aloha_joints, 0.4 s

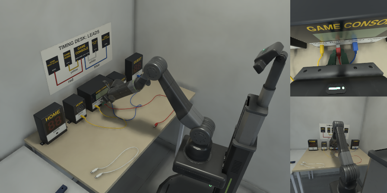R joints 3 51 75 -14 20 20, 752 -114 47, 54 -11 -83, -20 -98 0, 14. Torso joints 370. Base. Camera 11 1055 1131, 28 -75 -60, -92 -38 4
[0.047, 0.897, 1.315, -0.242, 0.357, 0.356, 0.13, 0.370, 0.000, 0.000, 0.000]

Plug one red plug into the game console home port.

[0.049, 0.917, 1.273, -0.226, 0.378, 0.337, 0.06, 0.370, 0.000, 0.000, 0.000]
